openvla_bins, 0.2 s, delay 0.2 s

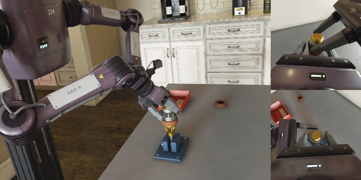R 116 56 937, 66 49 57, 52 25 -82, 63. L 120 82 950, 53 56 -64, -85 29 -44, 69. Base. Camera 582, -13 -92 -36

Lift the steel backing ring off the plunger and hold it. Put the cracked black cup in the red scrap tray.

128 128 128 128 128 128 146 128 128 127 128 128 128 161 128 128 128
